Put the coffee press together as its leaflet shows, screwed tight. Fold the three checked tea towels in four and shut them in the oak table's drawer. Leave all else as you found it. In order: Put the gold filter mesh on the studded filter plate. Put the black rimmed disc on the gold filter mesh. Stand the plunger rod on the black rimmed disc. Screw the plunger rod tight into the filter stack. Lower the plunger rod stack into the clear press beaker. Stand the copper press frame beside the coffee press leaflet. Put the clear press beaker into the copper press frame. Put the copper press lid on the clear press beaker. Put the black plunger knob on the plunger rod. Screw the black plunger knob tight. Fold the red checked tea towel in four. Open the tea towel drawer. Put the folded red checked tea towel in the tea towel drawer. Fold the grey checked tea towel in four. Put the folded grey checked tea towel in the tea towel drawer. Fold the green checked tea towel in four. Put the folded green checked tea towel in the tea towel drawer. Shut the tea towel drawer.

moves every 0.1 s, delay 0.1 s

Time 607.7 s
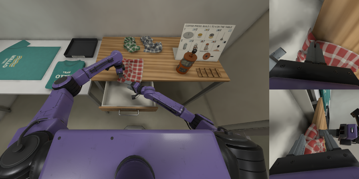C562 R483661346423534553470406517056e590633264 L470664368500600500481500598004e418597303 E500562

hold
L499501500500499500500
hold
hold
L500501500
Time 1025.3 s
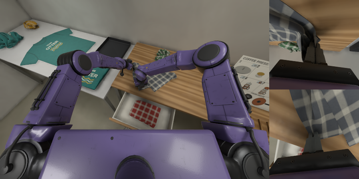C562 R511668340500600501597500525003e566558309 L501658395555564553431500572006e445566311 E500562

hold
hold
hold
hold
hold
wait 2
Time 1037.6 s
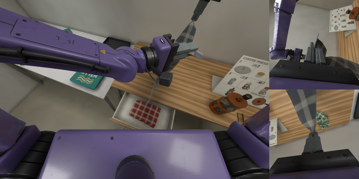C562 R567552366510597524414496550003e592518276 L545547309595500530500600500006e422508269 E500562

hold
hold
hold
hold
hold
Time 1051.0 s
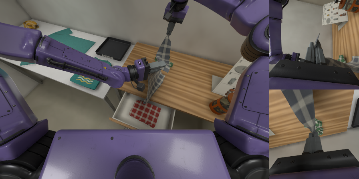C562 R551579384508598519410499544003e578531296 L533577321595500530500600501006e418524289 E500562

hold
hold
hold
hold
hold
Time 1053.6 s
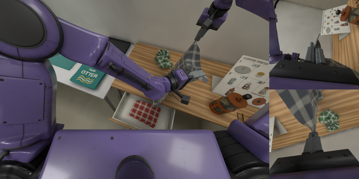C562 R590580371508598519414497550003e604530280 L573578308595500530500600500006e456523289 E500562

R523506491501505501500 L522505491e514513506
R516504493500504501500 L516504493e507514509
R510503495 L510503495e503512509
R505502498 Le500507506
L501501499
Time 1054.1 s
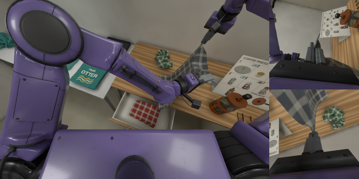C562 R598582368507598519417495556003e609532275 L581580305595500530500600500006e462528291 E500562

hold
hold
hold
hold
hold
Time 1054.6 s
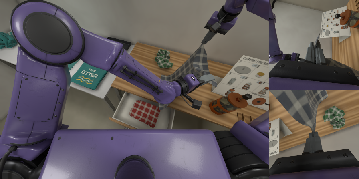C562 R599582368508598519417496556003e609532275 L581580304595500530500600500006e463528291 E500562

hold
hold
hold
hold
hold
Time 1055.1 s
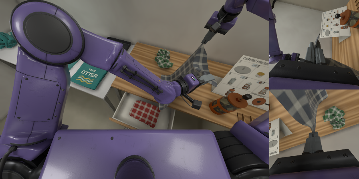C562 R598582368508598519417496556003e609532275 L581580304595500530500600500006e463528291 E500562

hold
hold
hold
hold
hold
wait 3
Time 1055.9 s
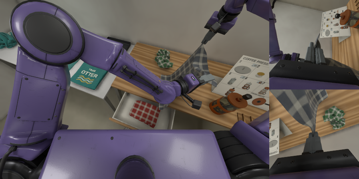C562 R598582368508598519417496556003e609532275 L581580304595500530500600500006e463528291 E500562

hold
hold
hold
hold
hold
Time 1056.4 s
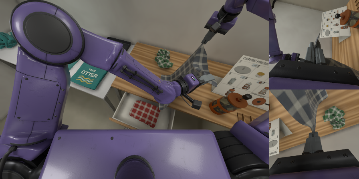C562 R598582368508598519417496556003e609532275 L581580304595500530500600500006e463528291 E500562

hold
hold
hold
hold
hold
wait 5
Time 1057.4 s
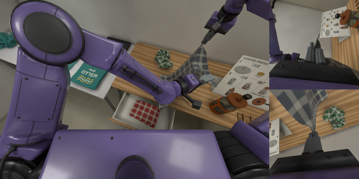C562 R598582368508598519417496556003e609532275 L581580304595500530500600500006e463528291 E500562

hold
hold
hold
hold
hold
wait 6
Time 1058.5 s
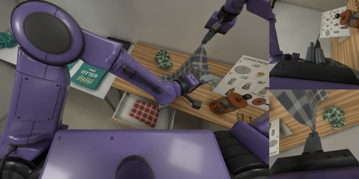C562 R598582368508598519417496556003e609532275 L581580304595500530500600500006e463528291 E500562

hold
R497496500501501500500 L497499500
R493490501 L493495501
R486480502501502500500 L487489503
R481472502500502500500 L482483504
R478464502500503500500 L479477504
R478460503 L478473504501500500500
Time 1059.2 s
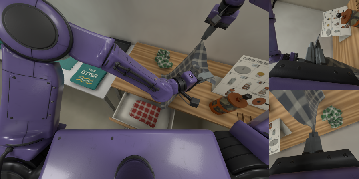C562 R594575369508598520418495558003e607529276 L577576305595500530500600500006e458526291 E500562

R480457503500502500500 L480471503
R483457502 L483470503
R486458501 L487470502
R488462501 L489472501
R491470501 L492477500
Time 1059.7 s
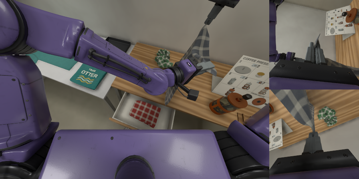C562 R586556370508598519420495560003e597523278 L569563307595500530500600501006e446519288 E500562

R494479500 L494484500
R497489500 L497491500
L500497500
R501500500
hold
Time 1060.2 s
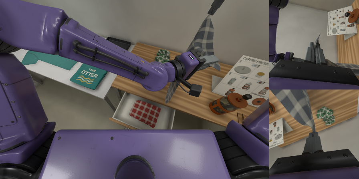C562 R584548370508598519420495560003e591520280 L567557307595500530500600501006e442517286 E500562

hold
hold
hold
hold
hold
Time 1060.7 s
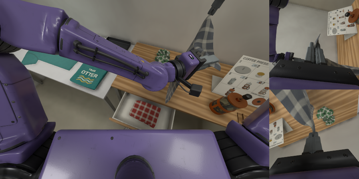C562 R584549370508598519420495559003e591520280 L568557307595500530500600501006e442517286 E500562

hold
hold
hold
hold
hold
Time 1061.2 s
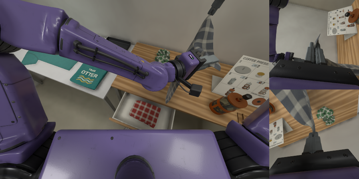C562 R584549370508598519420495559003e591521280 L568557307595500530500600501006e442517286 E500562

hold
hold
hold
hold
hold
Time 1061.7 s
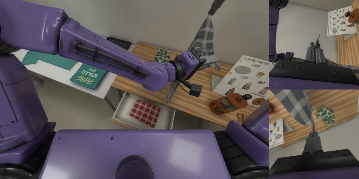C562 R584549370508598519420495559003e591521280 L567557307595500530500600501006e442517286 E500562

hold
R497503501 L497503501
R493505502500499500500 L493505502
R487510504500498500500 L486509503
R482513505500497500500 L481512505499500500500
R478517507500497499500 L477516506
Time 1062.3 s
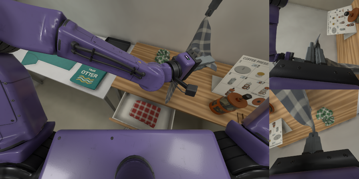C562 R582551371508598519419495558003e591521280 L565559308595500530500600501006e440517287 E500562

R475518508500497499500 L476518508
R475520509500497499500 L475520508
R475519509500496500500 L476520509
R476520509500496500500 L476520510e480511508
R476519509500496500500 L476519510e480512507
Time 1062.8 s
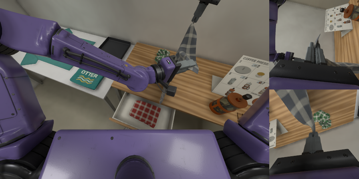C562 R572558374508598519416496554003e589523284 L554566311595500530500600500006e431522291 E500562

R475518509 L476518510
R474517509500497499500 L475518509
R474516510500497499500 L474516510
R473515511500497499500 L473515510
R474514511500497500500 L474514511
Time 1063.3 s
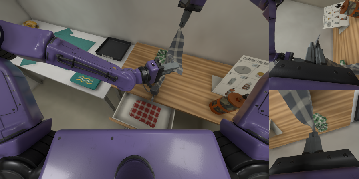C562 R561565378508598519414497550003e584525289 L544574315595500530500600500006e422528294 E500562

R476512510500497500500 L476512510
R481509507 L481510508
R487506505 L487507506
R493503502 L493504503
R498502501
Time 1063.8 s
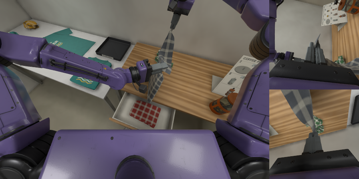C562 R552569382508598519412498548003e578528293 L535578319595500530500600500006e412534294 E500562

R500501500
hold
hold
hold
hold
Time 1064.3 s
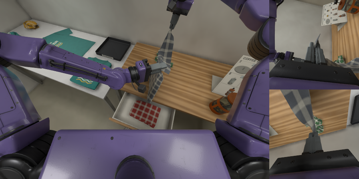C562 R552570382508598520412497548003e577528294 L534578319595500530500600500006e411534294 E500562

hold
hold
hold
hold
hold
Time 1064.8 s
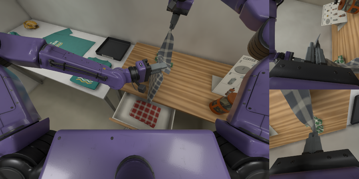C562 R552570382508598520412498548003e577528294 L534578319595500530500600500006e411534294 E500562

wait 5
R501497499 L501498499
R503492498500501500500 L503494498
R507483496500502500500 L506487497
R510476494500504501500 L510481495
R514469491500505501500 L515476493
R518466489500506501500 L520475491
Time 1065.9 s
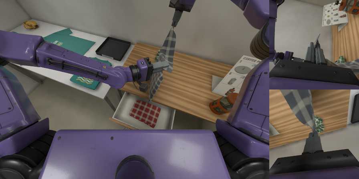C562 R554565381508598519413497550003e577527292 L536574318595500530500600499006e412531293 E500562

R522467487500507501500 L525477489
R525470487500507501500 L529481487
R528473485501506501500 L535485485
R530476484501505501500e511487483 L539488484
R532481483500505501500e515488481 L542491482
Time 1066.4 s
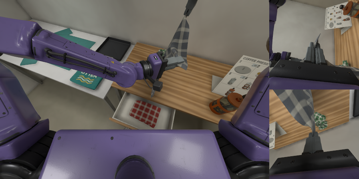C562 R563551376508598519418495558003e579522288 L547565314595500530500600500006e422523289 E500562

R533487482500505501500e517491482 L542495482
R533492482500505501500e522494482 L540498483
R534495483500505500500 L537501484
R532497485500504500500 L533502486
R529499487500504500500 L528503487
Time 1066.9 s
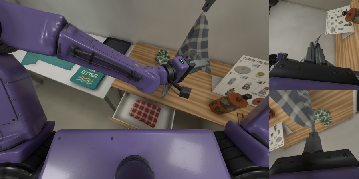C562 R577545368508598519423494563003e587518280 L565562307595500530500600500006e441517287 E500562

R522500490500503501500 L521503491
R515500493 L514502494
L507501497
R502501499
hold
